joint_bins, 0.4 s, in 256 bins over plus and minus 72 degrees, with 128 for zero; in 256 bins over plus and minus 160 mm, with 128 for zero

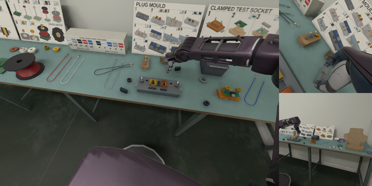R joints 105 13 -121 84 78 -37 51, 578 61 90, 0 0 -100, 84 55 0, 20, tips 12 16 105, 12 61 105, 5 36 54, -8 34 49, -18 33 44. Torso joints 591. Base. Camera 116 27 499, 50 22 -84, 40 -92 0

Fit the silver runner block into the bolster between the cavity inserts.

131 127 136 156 104 97 183 18 128 128 128 128 128 128 128 129 128 127 129 127 128 128 128 129 128 128 128
